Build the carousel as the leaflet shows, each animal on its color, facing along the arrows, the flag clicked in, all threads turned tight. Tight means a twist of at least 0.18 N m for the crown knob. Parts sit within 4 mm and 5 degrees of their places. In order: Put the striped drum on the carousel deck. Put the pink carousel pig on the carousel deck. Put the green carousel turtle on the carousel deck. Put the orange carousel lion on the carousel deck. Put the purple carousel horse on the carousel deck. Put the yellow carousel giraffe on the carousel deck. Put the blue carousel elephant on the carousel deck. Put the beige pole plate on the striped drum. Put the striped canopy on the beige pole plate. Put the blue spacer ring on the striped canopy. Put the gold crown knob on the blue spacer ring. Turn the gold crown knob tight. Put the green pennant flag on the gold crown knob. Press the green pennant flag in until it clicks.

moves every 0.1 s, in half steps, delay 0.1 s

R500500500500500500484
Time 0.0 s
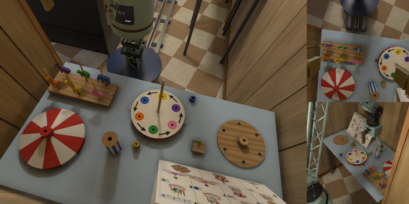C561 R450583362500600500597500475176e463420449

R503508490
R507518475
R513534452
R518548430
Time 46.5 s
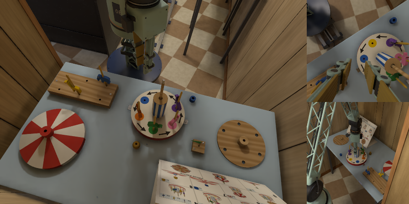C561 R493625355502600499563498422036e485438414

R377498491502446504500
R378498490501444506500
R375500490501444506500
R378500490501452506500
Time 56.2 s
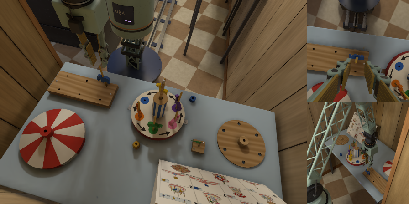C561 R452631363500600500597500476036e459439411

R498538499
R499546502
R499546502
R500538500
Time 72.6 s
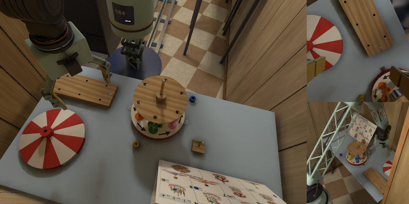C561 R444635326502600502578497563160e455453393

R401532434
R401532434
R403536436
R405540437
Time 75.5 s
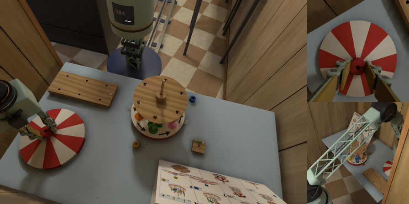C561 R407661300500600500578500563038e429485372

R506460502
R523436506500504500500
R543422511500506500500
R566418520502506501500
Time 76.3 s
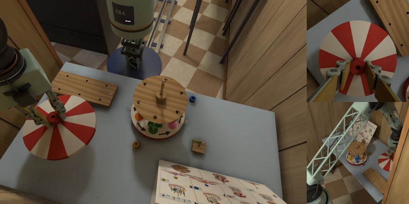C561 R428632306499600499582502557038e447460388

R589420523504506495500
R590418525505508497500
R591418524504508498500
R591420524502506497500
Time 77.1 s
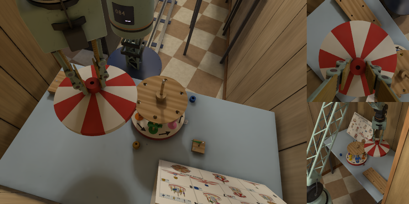C561 R467596317499600498588502548038e470438412

R601436527502506497500
R608452528
R614468530
R614484530502500497500
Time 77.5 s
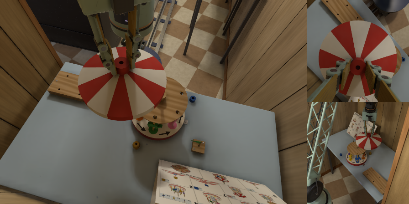C561 R486584322499600499589502545038e478433420

R610496529
R589514523
R563530517
R534540509
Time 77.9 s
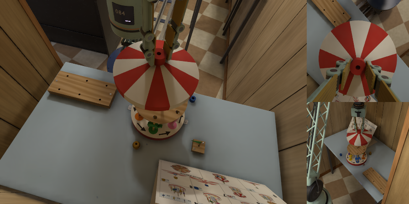C561 R511584329498600499589502545038e490432423

R515538504
R503524500
hold
hold
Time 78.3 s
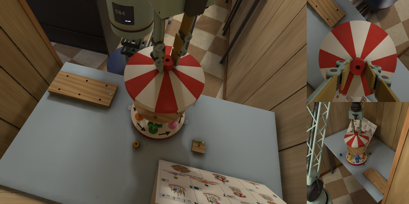C561 R514591330500600500589500545038e491434421

hold
R502516501
R502534501
R500544500
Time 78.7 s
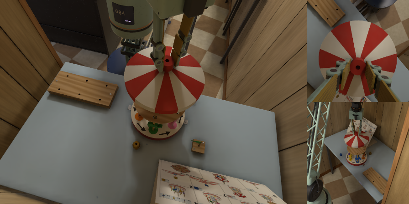C561 R514592330500600500589500545038e491434420

R500546500
R500546500
R501548498
R500558500
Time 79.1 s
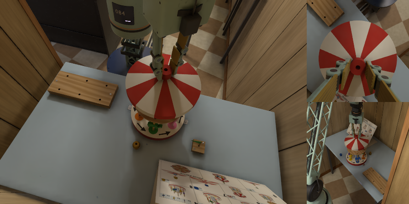C561 R514602330500600500589500545038e492438414

R500568500500502500500
R500564500
R500552500
R499538502
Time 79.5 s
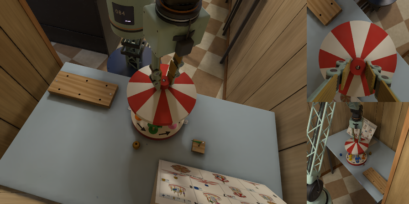C561 R514616330500600501590500544038e494444406

R500526500
R499512502
hold
hold
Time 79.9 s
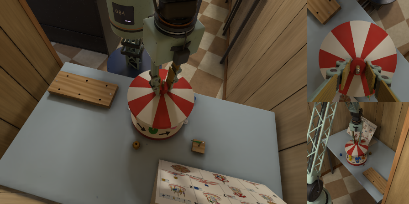C561 R514622330500600500590500544038e495447403

hold
R501502498500500500526
hold
hold
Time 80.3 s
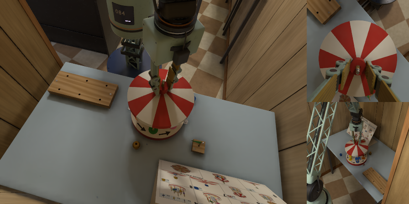C561 R514622330500600500590500544045e495447403

hold
hold
hold
R500488500500504500500
R500470500500512500500
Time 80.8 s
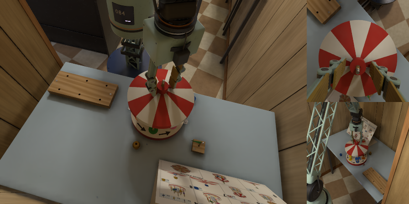C561 R514622330500600500590500544064e495447403

R500448503500520500500
R500428503500528500500
R508424509500532500500
R519438521500530500500
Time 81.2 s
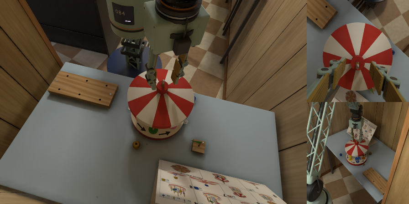C561 R514611330500600500595500530065e494442409

R534470535502530501500
R547506547503532500500
R560538556503536500485
R571556559503542500500
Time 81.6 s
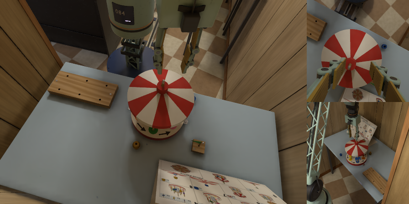C561 R521604337500600499600500506064e496437418

R584564552501544498500
R590566538501546498500
R593568525501546498500
R589574517500546497500
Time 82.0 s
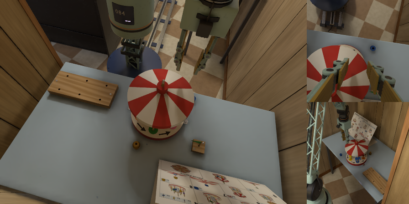C561 R538618348499600500596501472050e509441416

R575588509500546497500
R555602505501544496500
R532614502499532494500
R512618502498514496500
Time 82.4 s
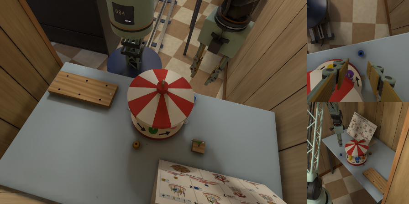C561 R554637351498600501580502441050e524453406

R503612500
R500602497498500496500
R497578500
R497556500
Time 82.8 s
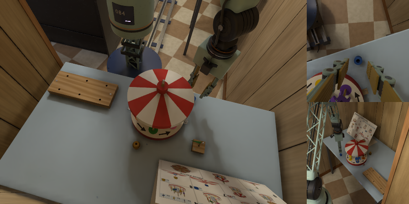C561 R556661351498600501576502435050e533469393

R498532499
hold
hold
hold
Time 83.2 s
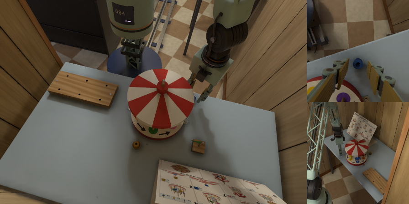C561 R556669351499600501576501435050e534475389

hold
R500516500
R500530500
R500534497
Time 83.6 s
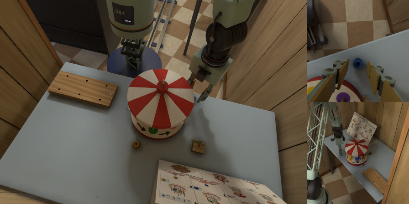C561 R556670351500600500576500435050e535476389

R498526499500500500467
R500514500
hold
hold
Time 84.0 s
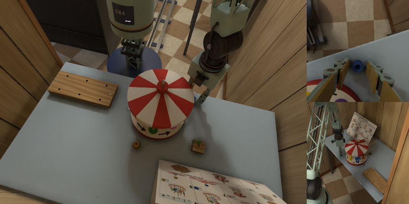C561 R556676351500600501576501435041e536480386

hold
hold
R500498500
R500482500
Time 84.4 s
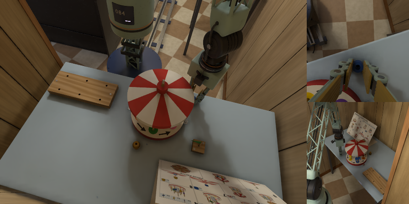C561 R556676351500600500576500435026e536480386

R500458500
R500430500
R500410500
R500392500
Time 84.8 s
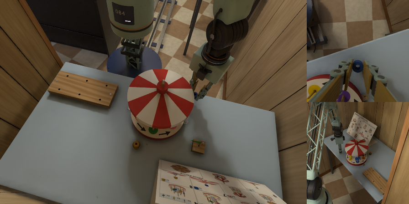C561 R556662351500600499576499435026e532469393

R497384498
R485382493
R470386486
R449396475
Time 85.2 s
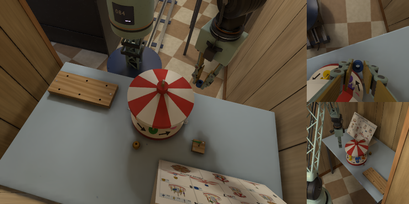C561 R554639350500600499576499436026e525456404

R432408466
R420418459
R414424457
R411426455
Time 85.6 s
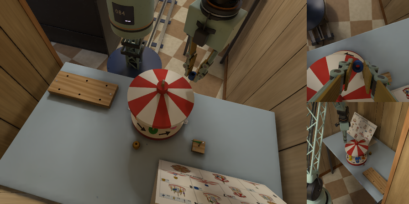C561 R539619342501600500576499436026e510444411

R412428456
R420434462
R432446466
R447472473
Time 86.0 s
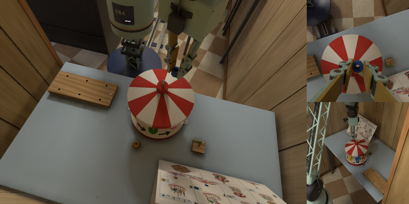C561 R521603334502600500576499435026e497438415

R461498479
R477522487
R491530495
R498522499
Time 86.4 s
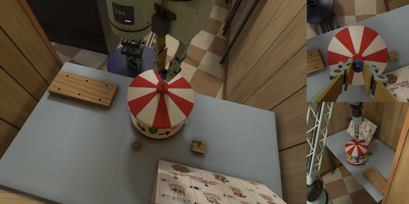C561 R514604330500600501576500435026e492439414

hold
hold
R500500500
R500504500
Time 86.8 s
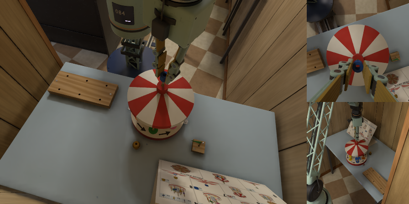C561 R514606330500600500576500435026e493440412

R500514500
R500524500
R500532500
R500532500
